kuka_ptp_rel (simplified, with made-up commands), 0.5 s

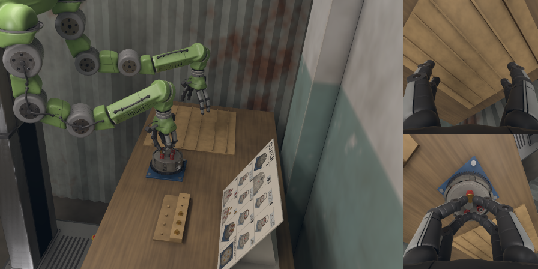R joints -20 -1 53 63 126 144 0, 512 -22 102, 5 8 -100, -81 58 0, 6, tips 19 -11 145, 18 10 146, -18 7 146, -18 -4 146. L joints 16 19 56 30 49 -133 -11, 593 342 122, 0 0 -100, -71 71 0, 126, tips 18 76 146, 18 -76 146, -18 -71 147, -18 72 147. Torso joints 768. Base. Camera 716 -1354 975, -4 86 -51, 99 9 8

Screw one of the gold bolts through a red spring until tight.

R: PTP_REL {A1 -0.80, A2 3.57, A3 -8.02, A4 6.52, A5 -9.64, A6 4.78, A7 55.39}
R: GRIP(0.0)
L: PTP_REL {A1 -0.01, A2 -0.11, A3 -0.05, A4 0.11, A5 -0.09, A6 0.12, A7 -0.07}
SET_torso({t1 1.0})
